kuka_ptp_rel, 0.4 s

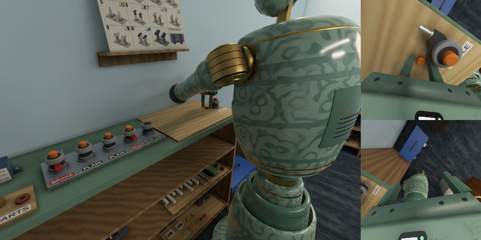R joints 137 79 -113 121 -119 119 -157, 410 -377 177, 0 0 -100, -38 -93 0, 110. L joints 73 7 -65 87 111 -137 60, 501 6 28, -1 1 -100, -87 -49 0, 36. Torso joints 232. Base. Camera -303 611 371, 81 -43 -40, -47 -88 -2

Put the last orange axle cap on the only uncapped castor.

L: PTP_REL {A1 -0.68, A2 -0.13, A3 0.16, A4 -0.41, A5 -1.17, A6 0.49, A7 -0.88}
